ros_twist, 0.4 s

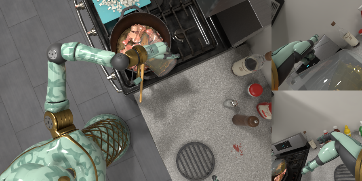R 428 -182 393, 20 92 -34, 97 -23 -8, 81, tips 13 -10 103, 18 89 104, 3 90 105. L 527 257 303, 48 6 -87, -87 1 -48, 0, tips 55 -80 66, 19 -37 51, 4 -38 47. Camera 352 97 1135, 2 8 -100, 91 -41 -2

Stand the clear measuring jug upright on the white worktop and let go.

right_twist: {linear: {x: 0.000, y: 0.000, z: 0.000}, angular: {x: 0.00, y: 0.00, z: 0.00}}
right_gripper: {position: 0.081}
right_thumb: {thumb_x: 0.000, thumb_y: 0.000, thumb_z: 0.000}
right_index: {index_x: 0.000, index_y: 0.000, index_z: 0.000}
right_middle: {middle_x: 0.000, middle_y: 0.000, middle_z: 0.000}
left_twist: {linear: {x: -0.020, y: 0.047, z: 0.015}, angular: {x: -0.40, y: -0.19, z: 0.02}}
left_gripper: {position: 0.000}
left_thumb: {thumb_x: 0.000, thumb_y: 0.000, thumb_z: 0.000}
left_index: {index_x: 0.000, index_y: 0.000, index_z: 0.000}
left_middle: {middle_x: 0.000, middle_y: 0.000, middle_z: 0.000}
